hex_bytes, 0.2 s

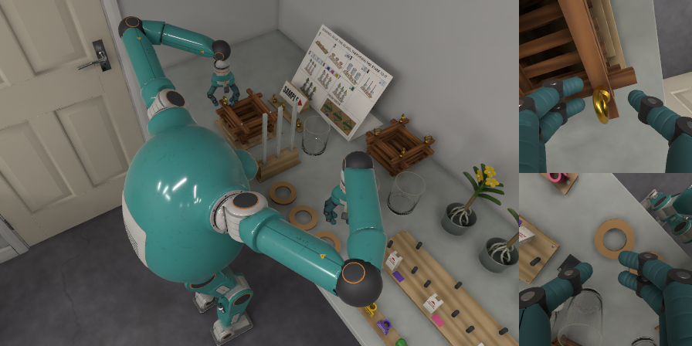R 245 972 619, 0 100 -1, -97 0 23, 25, tips 0 -22 146, 12 21 147, -12 20 146. L -131 1054 1217, 0 100 1, -98 0 -21, 44, tips 0 32 145, 12 -30 147, -12 -29 146. Base. Camera 1178, 1 78 63, 100 -1 0

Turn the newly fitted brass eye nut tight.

800800800800800800CCD8008008008008008008008008007F77FE7F97FF801747A2E800800800800800800800800800800800800
